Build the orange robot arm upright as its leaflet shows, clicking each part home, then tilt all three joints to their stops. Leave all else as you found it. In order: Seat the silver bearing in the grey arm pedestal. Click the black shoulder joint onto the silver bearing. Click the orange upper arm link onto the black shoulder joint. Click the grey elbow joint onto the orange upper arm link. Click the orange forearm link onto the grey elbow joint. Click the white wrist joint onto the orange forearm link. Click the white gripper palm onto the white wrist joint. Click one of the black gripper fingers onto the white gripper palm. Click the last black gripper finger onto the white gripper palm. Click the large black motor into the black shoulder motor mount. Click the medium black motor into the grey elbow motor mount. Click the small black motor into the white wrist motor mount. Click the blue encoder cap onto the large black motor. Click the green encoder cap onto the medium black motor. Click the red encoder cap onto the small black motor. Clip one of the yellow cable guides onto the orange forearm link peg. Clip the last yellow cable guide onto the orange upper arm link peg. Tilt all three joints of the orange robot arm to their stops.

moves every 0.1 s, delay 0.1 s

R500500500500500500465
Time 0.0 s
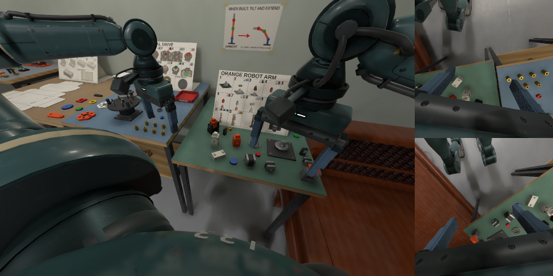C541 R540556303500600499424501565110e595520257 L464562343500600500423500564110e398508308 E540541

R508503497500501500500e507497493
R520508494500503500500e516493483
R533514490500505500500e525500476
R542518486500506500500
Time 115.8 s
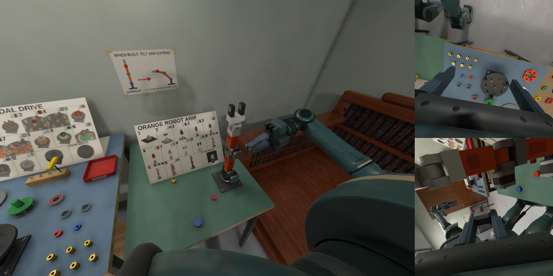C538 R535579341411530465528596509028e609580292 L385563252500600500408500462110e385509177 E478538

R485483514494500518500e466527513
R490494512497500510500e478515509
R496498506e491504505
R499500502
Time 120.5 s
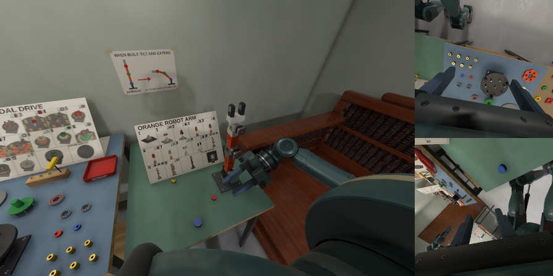C538 R515604315424557469565568466049e612582282 L385563252500600500408499462110e385509177 E478538

R468547496493511474500e461527526
R469547496494511474500e453531523
R470545494494511474500e450529520
R472546493495513474500e448526515
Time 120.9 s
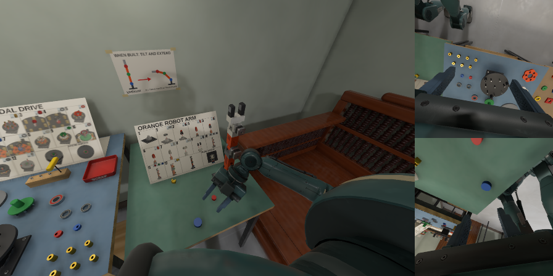C538 R502625313447580472579535449054e596592293 L385563252500600500408499462110e385509177 E478538

R476545492497513476500
R482536492499511481500
R489525494500508487500
R495513497501504493500
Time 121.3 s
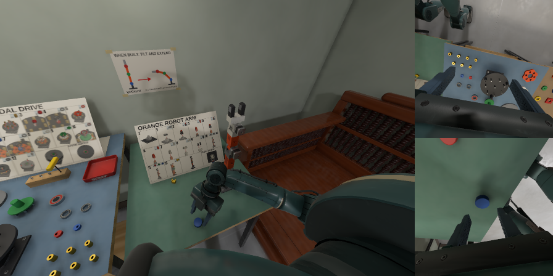C538 R491644309473593474575504434054e576602298 L385563252500600500408499462110e385509177 E478538

hold
hold
hold
R500509500499500501500
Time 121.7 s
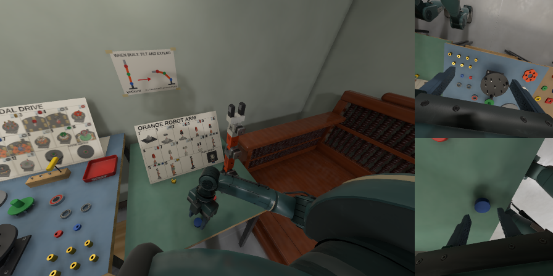C538 R490648309478594476573500431054e573603298 L385563252500600500408499462110e385509177 E478538

R500517501
R500515500
R500509500500500500460
R500504500500500500460
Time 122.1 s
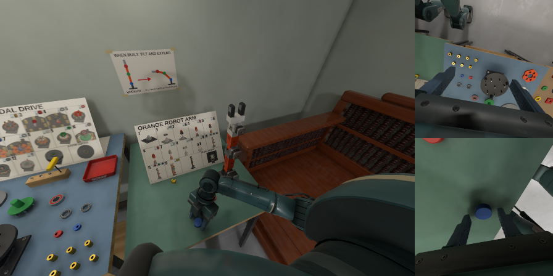C538 R490653309477594475573499431054e573604297 L385563252500600500408500462110e385509177 E478538

R500501500500500501460
R500500500500500501460
R500499500500500500464
hold
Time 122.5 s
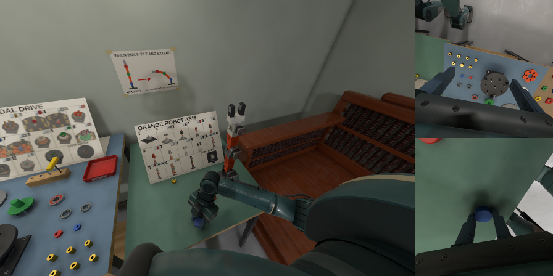C538 R490654309476594475573500431033e573604296 L385563252500600500408500462110e385509177 E478538

R500498500
R500486500
R502474502502501501500
R511473509509502507500
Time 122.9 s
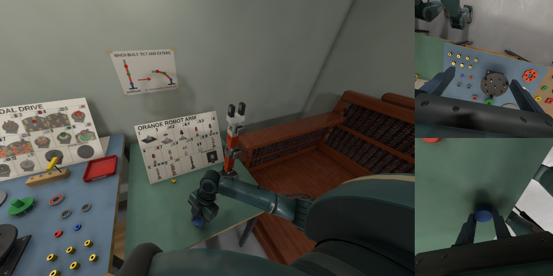C538 R490651309476594475573500431033e573603297 L385563252500600500408500462110e385509177 E478538

R521479516517502514500
R527488520524503516500
R529494521527504517500e559478467
R531495522528504517500e557473462
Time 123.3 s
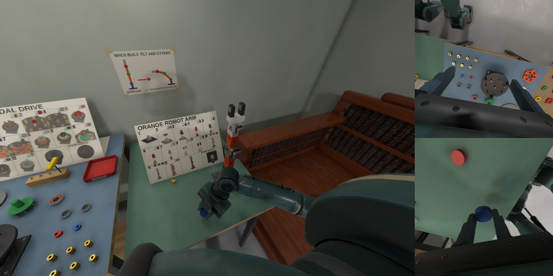C538 R498642315460592498568528432033e590598292 L385563252500600500408500462110e385509177 E478538

R532495522529504516500
R531494521529505516500
R531492520529505517500
R531492520529504517500
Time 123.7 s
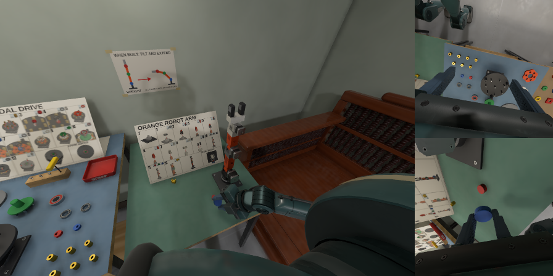C538 R512639324440571537552569450033e612585275 L385563252500600500408500462110e385509177 E478538

R532493520528505516500
R533493521528506515500
R533494521528507514500
R525496519522507511500e467527467
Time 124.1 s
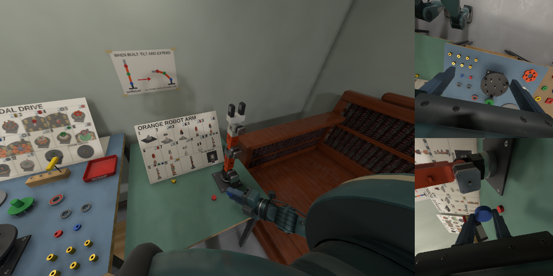C538 R525635333430532564529594484033e612588249 L385563252500600500408500462110e385509177 E478538

R514497515515506508500
R505497511508503504500
R501500506
hold
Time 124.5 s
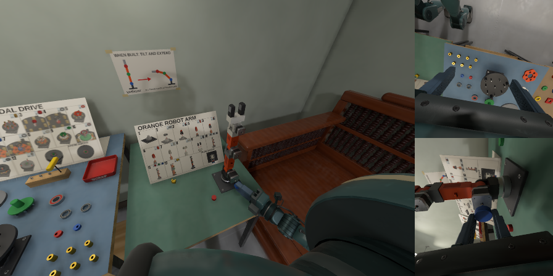C538 R532634339433506574517598507033e601597240 L385563252500600500408500462110e385509177 E478538

hold
hold
R498500504
R496500507500501500500
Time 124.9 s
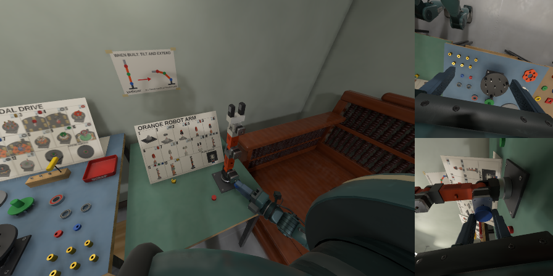C538 R532634340433506574517598507033e601597240 L385563252500600500408500462110e385509177 E478538

R496500507
R497500506
R498500506
R498500506
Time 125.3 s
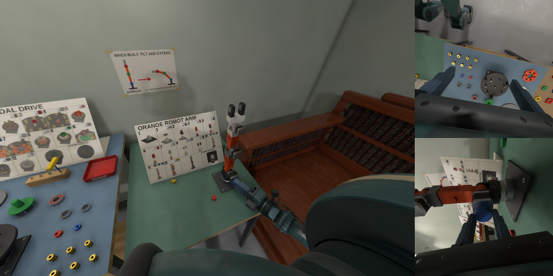C538 R531634343433506574517598507033e600599243 L385563252500600500408500462110e385509177 E478538

R497500507
R497500508
R496500509
R496500509
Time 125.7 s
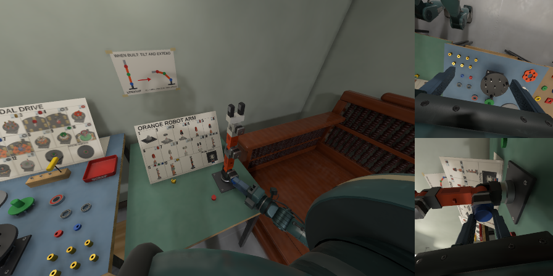C538 R530634345433506574517598507033e599599245 L385563252500600500408500462110e385509177 E478538

R496500509
hold
R498500504
R500500500
R500500499
hold
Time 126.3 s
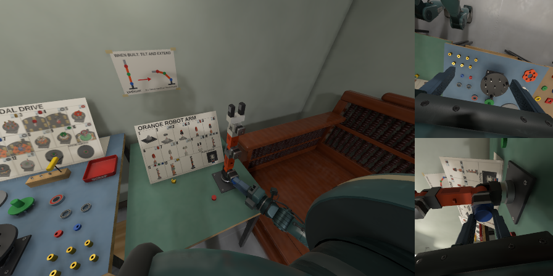C538 R530634345433506574517598507033e600599244 L385563252500600500408500462110e385509177 E478538

hold
R499500500500500500512
hold
hold
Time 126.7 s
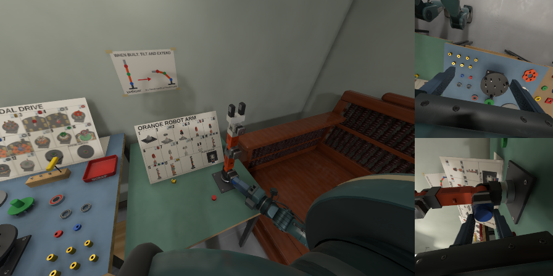C538 R530634345433506574516598507041e599599244 L385563252500600500408500462110e385509177 E478538

hold
R504500492
R509500480
R514492472494502502500
